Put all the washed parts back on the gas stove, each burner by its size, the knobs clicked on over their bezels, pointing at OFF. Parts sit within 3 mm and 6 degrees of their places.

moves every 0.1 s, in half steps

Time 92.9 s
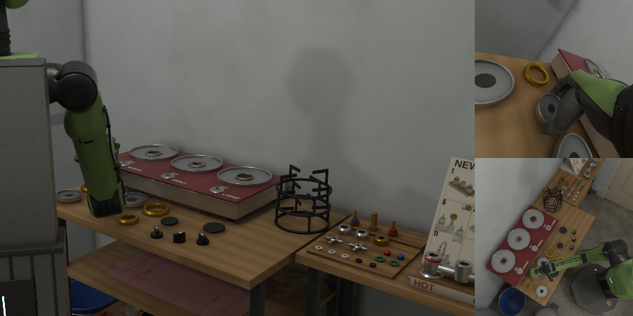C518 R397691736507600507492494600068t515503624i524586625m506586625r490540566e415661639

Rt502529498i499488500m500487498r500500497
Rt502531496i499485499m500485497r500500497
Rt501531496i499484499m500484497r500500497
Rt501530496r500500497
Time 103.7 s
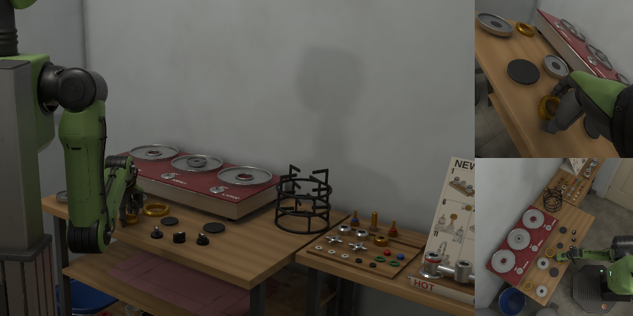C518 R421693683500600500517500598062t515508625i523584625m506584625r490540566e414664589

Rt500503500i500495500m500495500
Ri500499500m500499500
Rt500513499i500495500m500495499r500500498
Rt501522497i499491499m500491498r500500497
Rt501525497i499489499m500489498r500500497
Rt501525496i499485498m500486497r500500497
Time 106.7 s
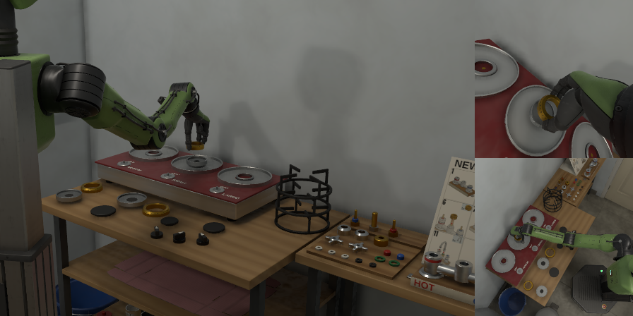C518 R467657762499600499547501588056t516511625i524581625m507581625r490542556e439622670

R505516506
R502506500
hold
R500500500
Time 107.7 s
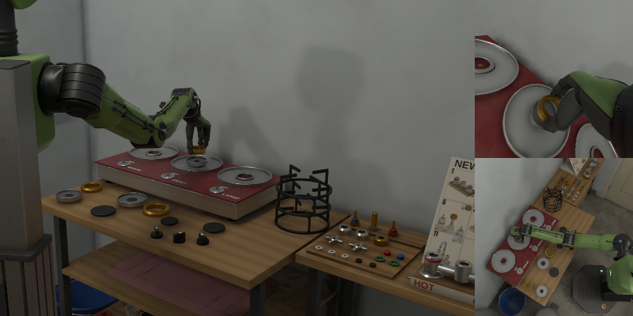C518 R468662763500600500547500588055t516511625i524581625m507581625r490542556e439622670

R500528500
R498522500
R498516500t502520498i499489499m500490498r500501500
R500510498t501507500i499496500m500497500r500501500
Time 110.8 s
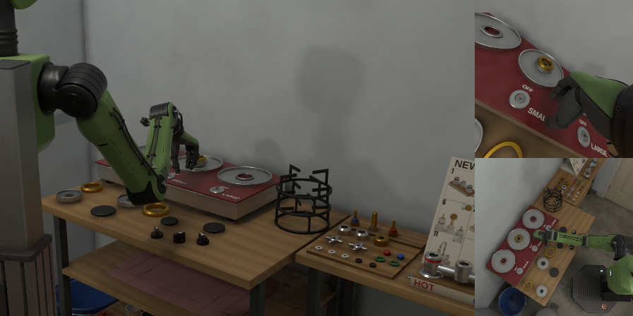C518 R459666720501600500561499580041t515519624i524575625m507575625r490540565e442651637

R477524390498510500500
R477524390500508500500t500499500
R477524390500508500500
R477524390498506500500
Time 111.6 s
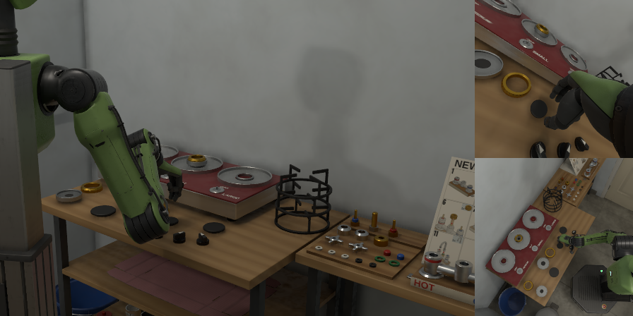C518 R450675674501600501566499575043t515518624i524575625m507575625r490540566e449655591

R477528404498490502500
R478530420498484500500
R485526447498484500500
R489518473500486500500
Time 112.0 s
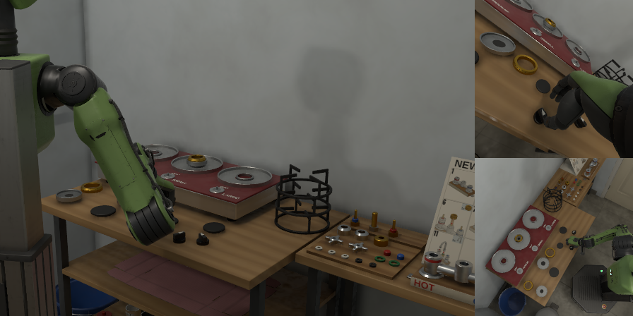C518 R446680659500600500558500581043t515518624i524575625m507575625r490540566e454646570

R495512490
hold
hold
R498500500
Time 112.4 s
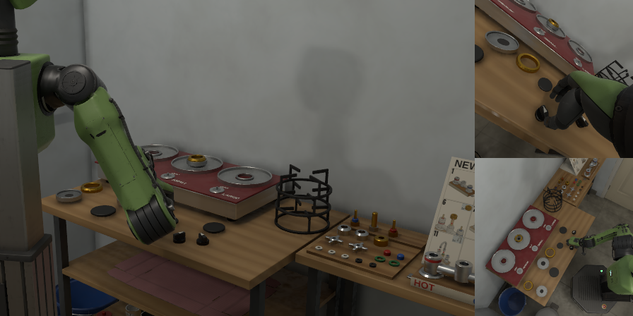C518 R446681659500600500556500583043t515518624i524575625m507575625r490540566e455644568

hold
hold
hold
R500512500500496500500
R498526500500492500500
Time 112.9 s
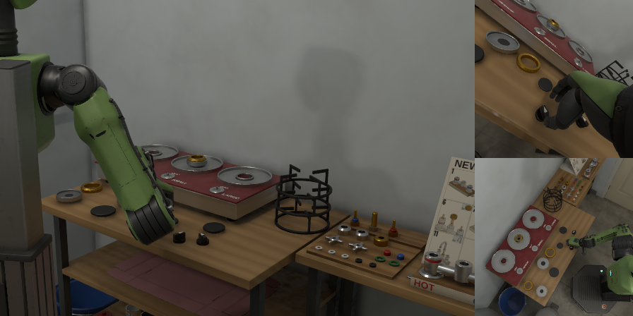C518 R446682659500600500555500583043t515518624i524575625m507575625r490540566e454644567

R498540498500488500500
R498546498500488500500
R500542500500490500500
R500530500502492500500t500504500i500496500m500496500
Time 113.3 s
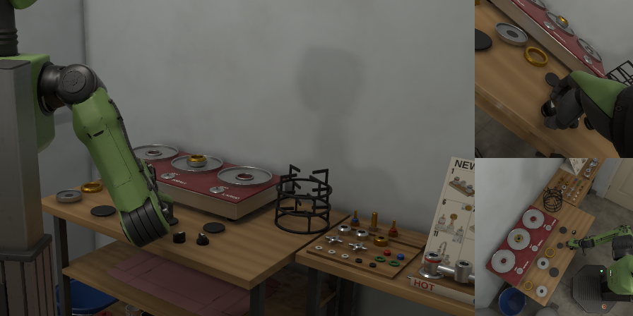C518 R445691659500600500549500587043t515518624i524575625m507575625r490540566e451645565

R500516500t500505500i500495500m500495500
R500508500t500505500i500495500m500495500
R498502502500500500500t500504500i500495500m500495500
Rt500504500i500495500m500495500
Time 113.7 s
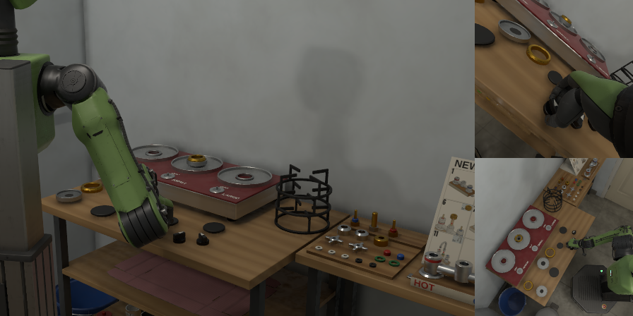C518 R445693659500600500547500588033t514522624i524570625m507569625r490540566e450645564

Rt501499500i499500500m500495500
Rt501503500i500499500m500499500
Rt501508499i500497499m500499499r500500498
Rt501512498i500494499m499497499r500500497
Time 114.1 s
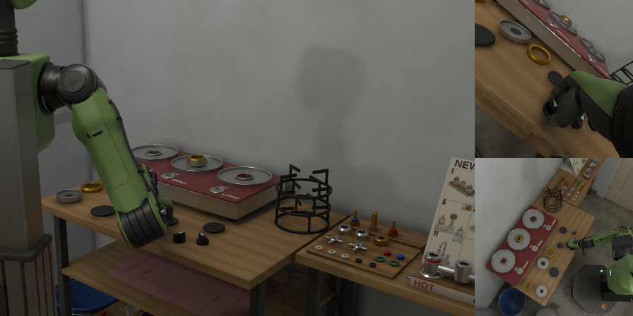C518 R445693659500600500547500588032t514521625i524569626m507567626r490540566e450645564

Rm499496498r500500497
Rt501512497i499493498m500494498r500500497
R502498500r500500497
R502482500500504500500i499494499r500500497
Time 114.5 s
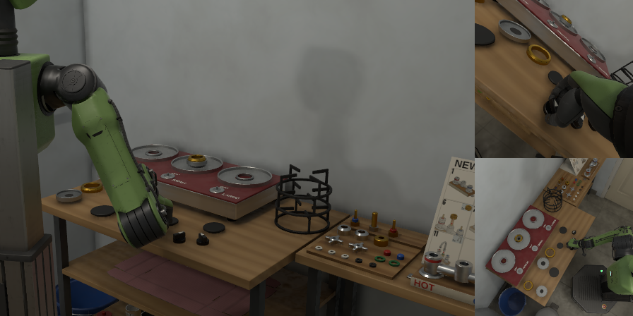C518 R445693659500600500547500588029t515524624i524567625m506567625r490540562e450645564

R502464504500508500500r500500497
R513452515502518498500r500501497
R529448527502526498500
R542454540502532498500
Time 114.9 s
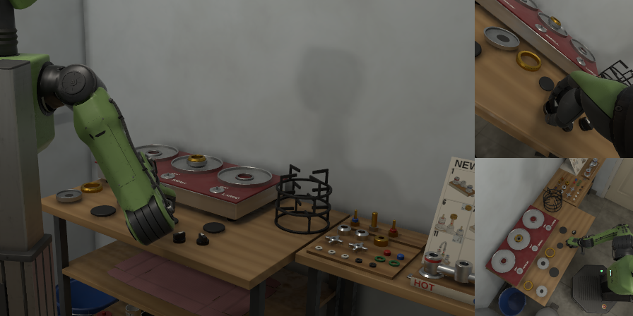C518 R448684661501600501557499582029t515524624i524567626m506567625r490541558e455645569

R549464548500536498500r500501498
R553472551500536498500
R557472553500536498500
R562472554500536498500
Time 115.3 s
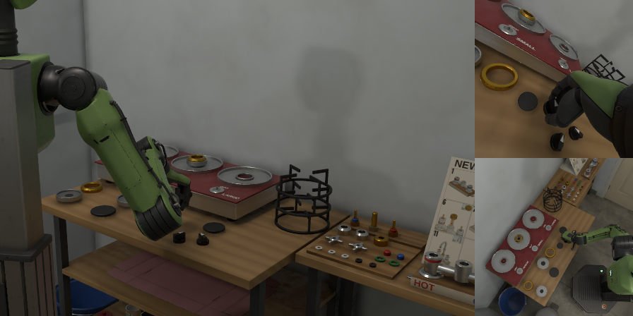C518 R459678672503600501576497565029t515524624i524567626m506567625r490542556e457649585

R564472554500536498500
R566472558500536500500
R570470560500536500500
R572468561500536500500t500512497r500501500
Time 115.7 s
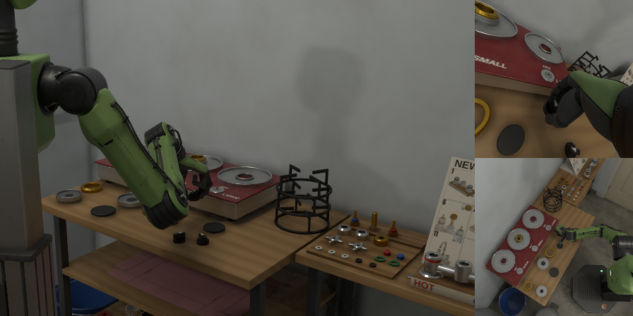C518 R473672684503600500590498543029t515524624i524567626m506567625r490542556e459650603

R574466561500534502500
R570468558500528502500
R563470550502522502500
R548478536502514500500
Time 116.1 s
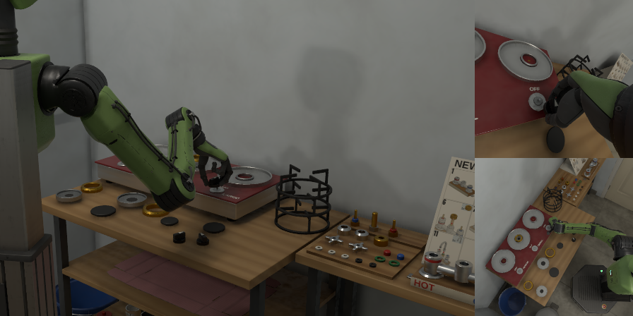C518 R485666694500600499597500525029t514524624i524568626m506567625r490543556e462645621

R530486521502508500500
R515492509500504500500
hold
hold
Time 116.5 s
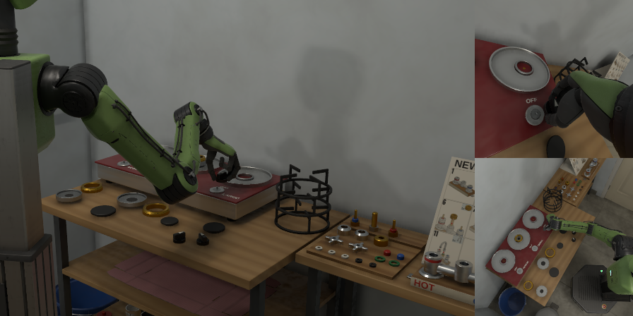C518 R491664699500600500598500519029t514524624i524568626m506567625r490543556e463643625

hold
R500500500 B500500503
B500500510
B500500516
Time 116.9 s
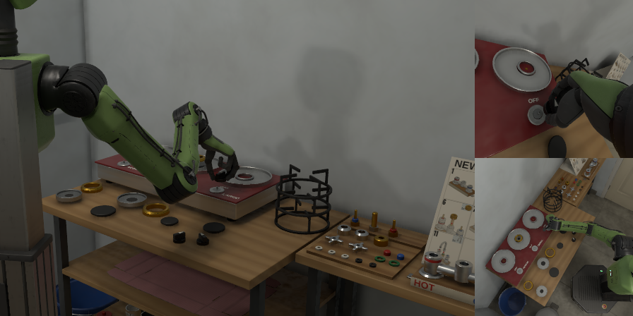C518 R490664700500600500598500520029t514524624i524568626m506567625r490543556e463643626

B500500514
hold
hold
hold
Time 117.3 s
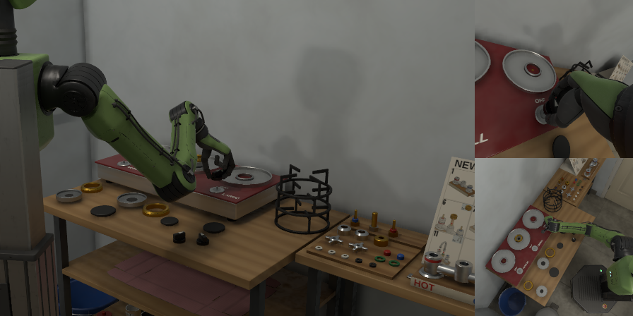C518 R487664703500600500597500523029t514524624i524568626m506567625r490543556e462643628

hold
hold
hold
R500500498
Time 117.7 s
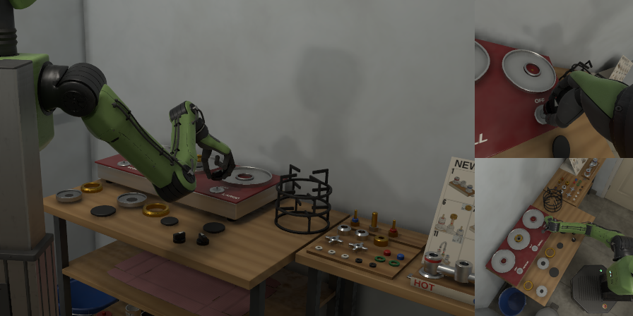C518 R487664703500600500597500522029t514524624i524568626m506567625r490543556e462643628

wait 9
R498500500
hold
hold
hold
R498510502500498500500
R498522504500496500500
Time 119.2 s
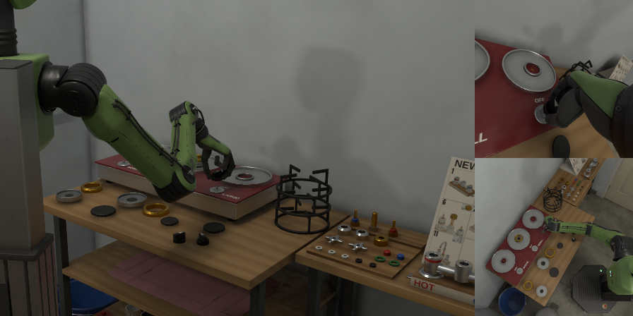C518 R487664703500600500597500522029t514524624i524568626m506567625r490543556e462644627

R498530504500496500500
R500530502500496500500
R500524500500496500500
R498518500500496500500t500509499i499495499m500496499
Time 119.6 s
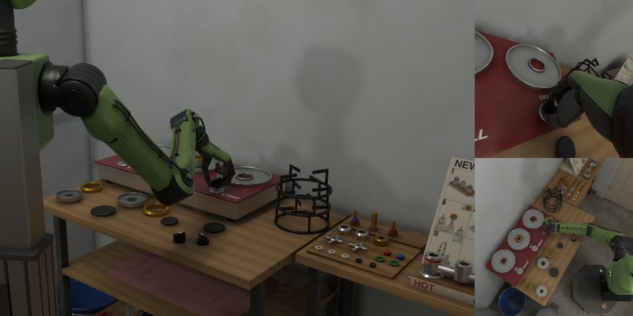C518 R487670703499600500597500526028t514524624i524568626m506567625r490543556e461645626

R498512500t500503500i500498500m500499500
Rt500499500i500501500m500501500
Rt500498500i500502500m500502500
Rt500497500i500504500m500503500
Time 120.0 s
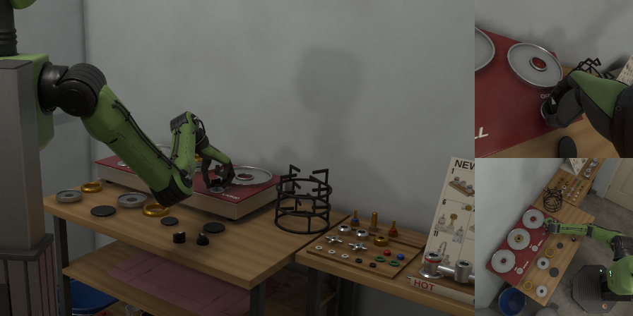C518 R487672703499600500596501527032t514522624i524569626m506569625r490543556e460645625

Rt500496500i500505500m500504500
Rt501495500i500506500m500506500r500498504
Rt501498500m500505500r500499505
R500500500r500499505
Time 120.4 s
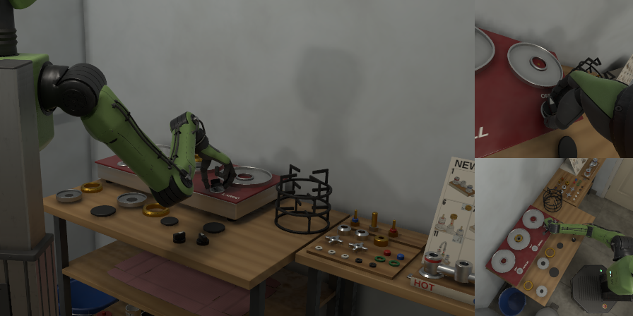C518 R487672703499600500596501527042t515518624i524575626m507575625r490542559e460645625

Rr500499505
R496496502500496500500r500499505
R494494505500494498500
R496494504
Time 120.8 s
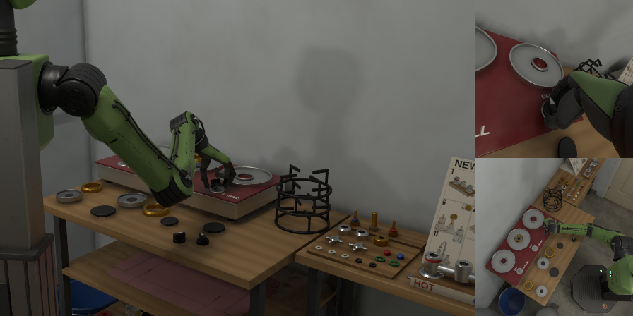C518 R486671704500600500596500529043t515518624i524576626m507576625r490541565e460646625

R498498502500498500500
hold
hold
Rt500504500i499495500m500496500
Rt500505500i499494500m500495500
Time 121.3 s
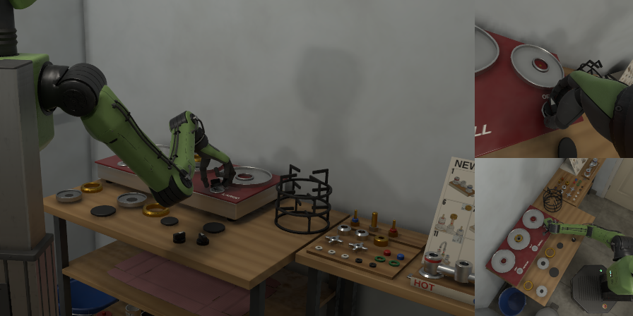C518 R486671704500600500595500530041t515519624i524575626m507575625r490541566e460646625

Rt500505500i500494500m500495500
Rt500504500i500494500m500495500
Rt500504500i500494500m499500500
Rt500502499i500498499m500499499
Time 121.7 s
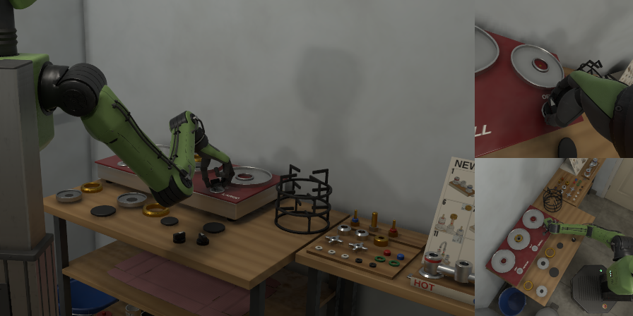C518 R486671704500600500595500530032t515523625i524569626m506570625r490541566e460646625

Rt501505499i500498499m500497499r500500498
Rt501504499m500498499r500500497
Rm500498500r500500497
Rr500500497
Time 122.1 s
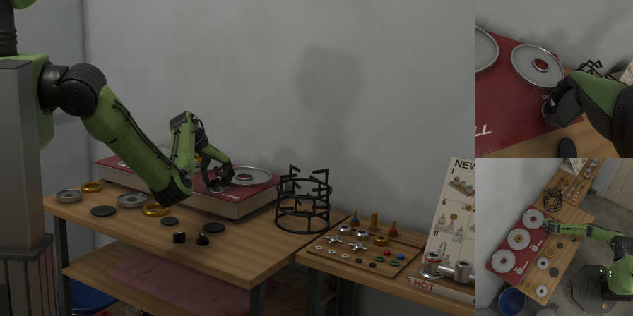C518 R486671704500600500595500530031t515523624i524568625m506570625r490541563e460646625

R502500498500502500500
R504500496
R504500496500504500500
R502502496
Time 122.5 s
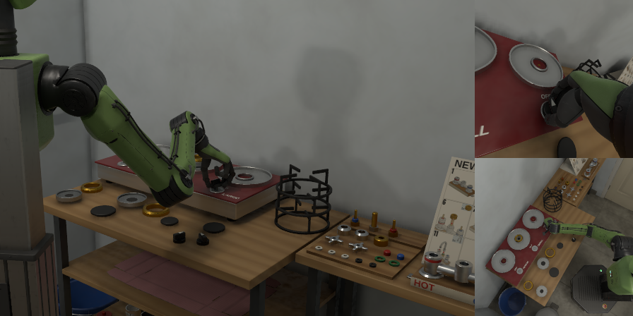C518 R487671703500600500596500529031t515523624i524568625m506570625r490541561e460645625

R500504498
R500506498t500505499i499497499m500498499r500501499
hold
R500504498m500497499
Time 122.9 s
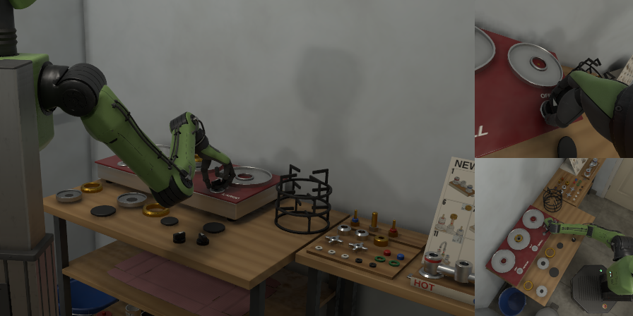C518 R487672703500600500596500528031t515524624i524568625m506570625r490542560e460646625

Rt500504500i500498500m500498500
Rt500501500i500499500m500499500
Rt500499500i500501500m500501500
Rt500498500i500502500m500502500
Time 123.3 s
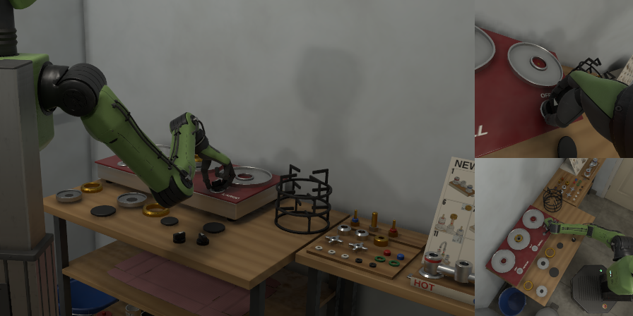C518 R487672703500600500596500528032t515523624i524569625m506571625r490542560e460646624

Rt500496500i500503500m500504500
R500500500t500495500i500504500m500505500
Rt500495500i500507500m500504500r500499503
Rr500499504
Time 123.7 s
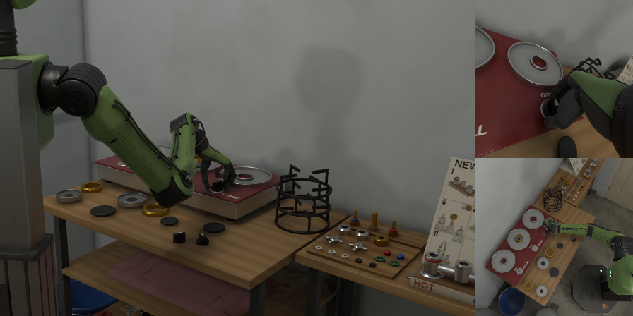C518 R487672703500600500596500528042t515518624i524574625m506576625r490541561e460646624

Rm500501500r500499504
Rr500500503
Rr500500502
hold
hold
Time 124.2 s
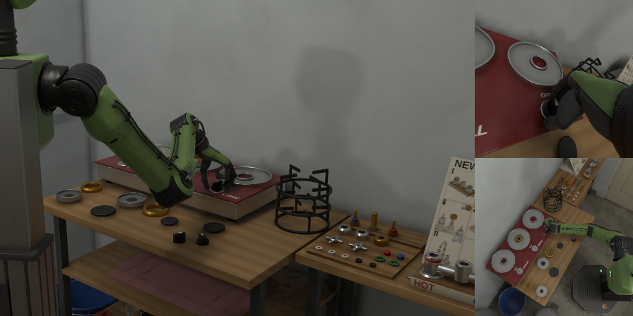C518 R487672703500600500596500528046t515517624i524577625m506577625r490541566e460646624

R500484500500504500500
R500468500500506500500t500504500i500496500m500495500
R500462500500508500500t500512500i500488500m500488500
R502466498500508500500t500512500i500488500m500488500
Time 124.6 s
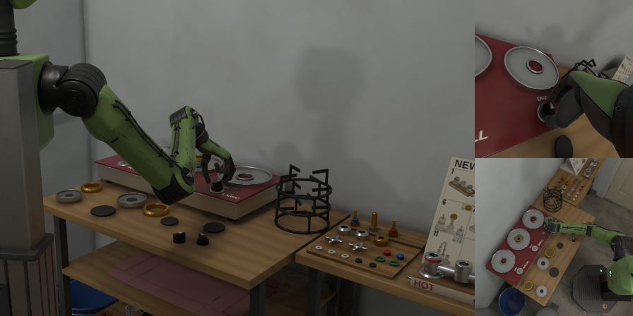C518 R487667703500600500597500524036t515521624i524572626m506571626r490541566e461644626

R502478498t500511500i500487500m500487500
Rt500509500i500494500m500494500
Rt500503500i500494500m500495500
Rt500503500
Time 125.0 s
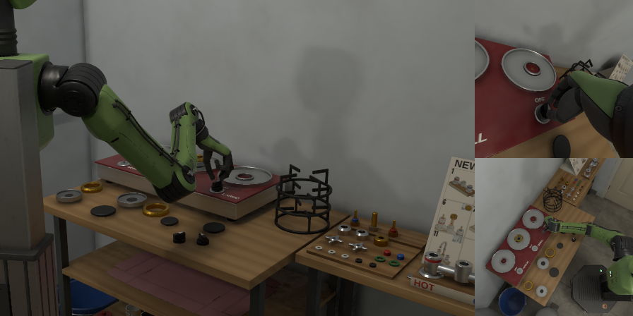C518 R487665702500600500598500522012t515533624i524560626m506559626r490541566e462643627

Rt500502499i499497499m500497499
Rt500502500i500499500m500500499
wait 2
R500504500
R500510500500498500500
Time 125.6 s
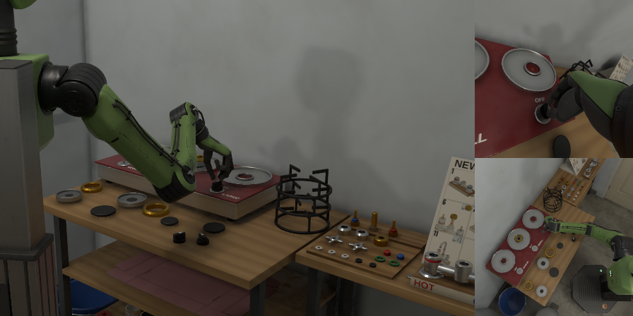C518 R487665703500600500598500522009t515535624i524558626m506559625r490541566e462644627

R500518498
R502522496
R503530494
R503538494i499501500
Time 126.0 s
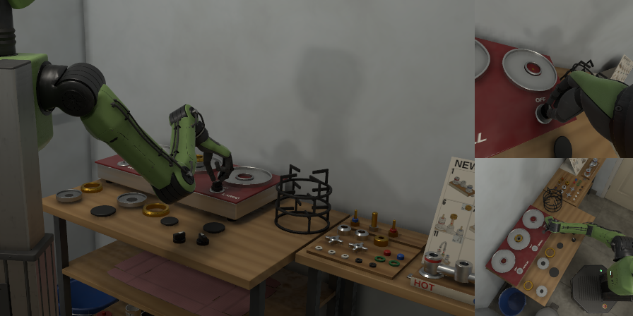C518 R487666703501600502597499523008t515535624i524558626m506559625r490541566e462644626

R505542493
R507544491
R506506503498500500500i500501500
Ri500501500
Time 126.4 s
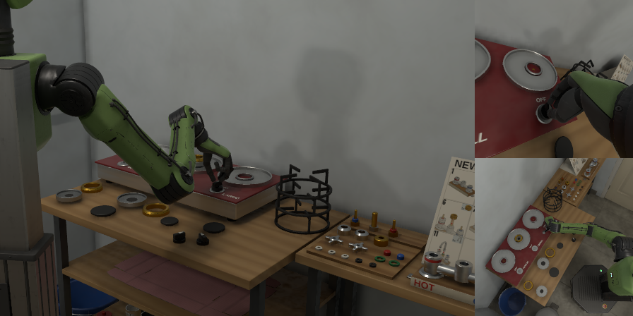C518 R487666703501600502597499523008t514535624i523559625m506559625r490541566e462644626

R506506503500500500500i500501500
R500506496
hold
R502504498t501499500
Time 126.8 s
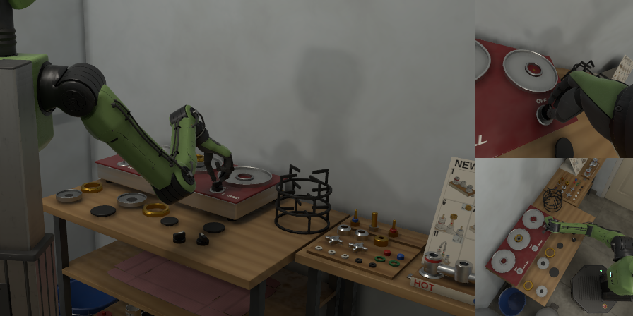C518 R488666703501600502597499524009t515536624i524560625m506559625r490541566e462644626

R502500500i500499500
R500498498t501491500i500506500m500507500
R497496494496502500500t501481500i500515500m500515501
R495494492496504502500t500484500i500513500
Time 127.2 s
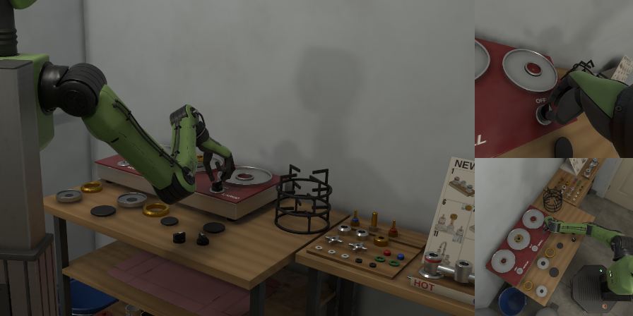C518 R488666703500600501597499523025t516526624i524566625m506566625r490541566e462644626

R498496496t499493500m500508500
hold
hold
Rt500501500
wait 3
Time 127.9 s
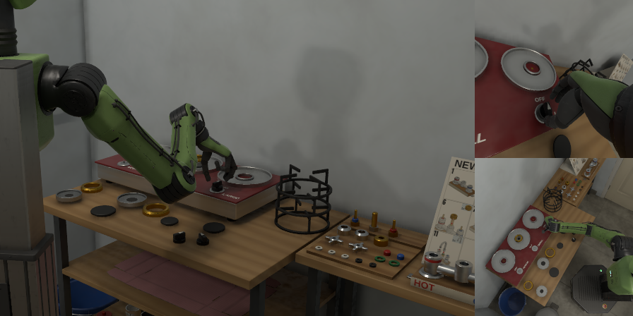C518 R487665702500600500598500522040t515520624i524574625m507574625r490541566e462644627

R500514500500496500500
R498526500500494500500
R498532500500492500500
R498528500500494500500
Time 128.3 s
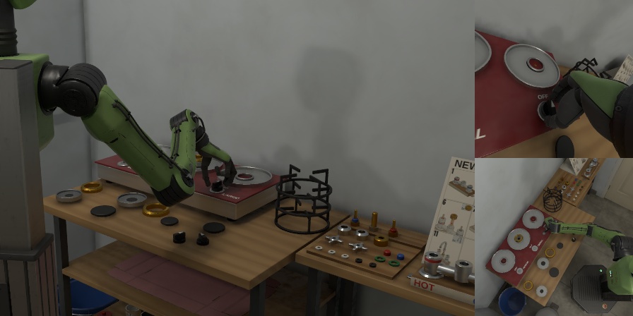C518 R487670702500600500597500525040t515520624i524574625m507574625r490541566e461645625

R498518502500496500500
hold
R500500500
Rt500504500i500496500m500496500
Rt500505500i500495500m500495500
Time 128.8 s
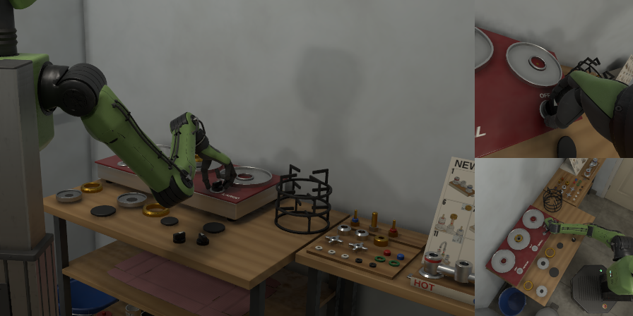C518 R487672702500600500596500527038t515521624i524573625m506573625r490541566e461645624

Rt500505500i500495500m500495500
Rt500504500i500499500m500495500
Rt500499500m500495500
Rt500502499i500497499m500499499
Rt500505499i500496499r500500498
R498498500r500500497
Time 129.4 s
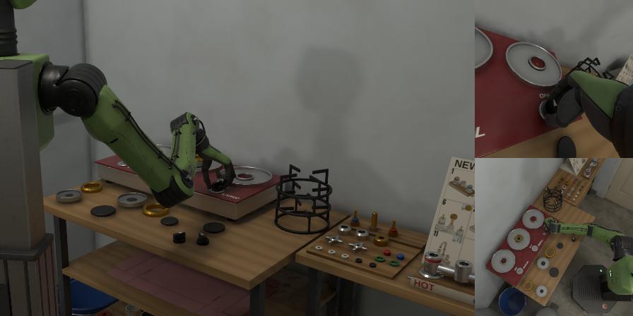C518 R487672702500600500596500527031t515523624i524570625m507568625r490541566e461645624

R498496500m500499500r500500497
R498494500r500500497
R500492500500502500500m500498500
Rt501503499r500501499
